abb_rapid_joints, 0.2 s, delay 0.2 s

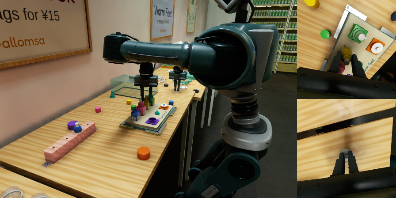R joints 83 77 -103 107 -98 71 -64, 390 -391 868, 0 0 -100, -99 -11 0, 10. L joints 94 17 -104 101 -89 76 -166, 404 15 930, 0 0 -100, -94 -35 0, 27. Torso joints 417. Base. Camera -37 808 1283, 44 -82 -36, -88 -48 1
T_ROB_R: MoveAbsJ [82.5,76.7,-103.1,107.4,-98.1,70.9,-64.1], vmax, fine, tool0;
T_ROB_R: g_MoveTo 10.1;
T_ROB_L: MoveAbsJ [93.9,17.4,-104.1,101.4,-88.7,76.4,-166.3], vmax, fine, tool0;
T_ROB_L: g_MoveTo 27.4;
Set_torso [416.8];
Set_base [0.0,0.0,0.0];

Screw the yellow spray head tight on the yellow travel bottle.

T_ROB_R: MoveAbsJ [82.5,76.6,-103.1,107.4,-98.1,70.8,-64.2], vmax, fine, tool0;
T_ROB_R: g_MoveTo 7.3;
T_ROB_L: MoveAbsJ [94.0,17.3,-104.2,101.7,-89.1,76.7,-150.8], vmax, fine, tool0;
T_ROB_L: g_MoveTo 42.4;
